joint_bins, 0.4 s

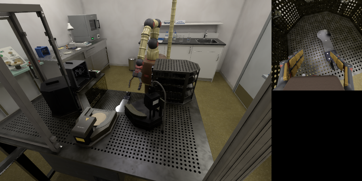R joints -5 -22 97 76 2 -3 -2, 563 47 173, 54 4 -84, 9 -100 0, 104. Torso joints 249. Base. Camera 1482 682 882, -69 -46 -55, -54 84 -4

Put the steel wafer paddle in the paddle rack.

147 147 120 134 90 102 150 200 128 128 128 128
